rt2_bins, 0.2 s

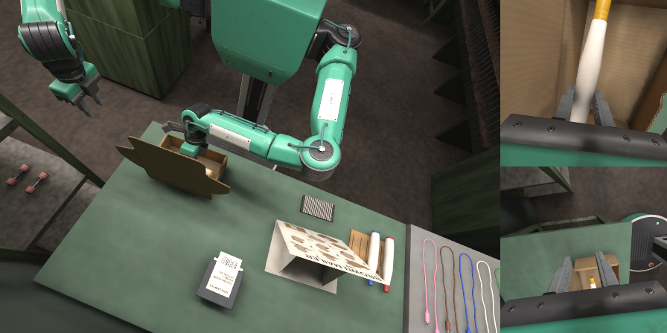R 533 -356 282, 1 -1 -100, -100 -6 -1, 38. L 518 -65 111, 37 2 -93, -93 -5 -37, 28. Base. Camera 812 155 864, -46 -3 -89, -36 92 15

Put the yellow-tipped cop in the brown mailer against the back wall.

0 128 128 128 128 128 128 167 135 129 103 128 128 128 194 128 128 128
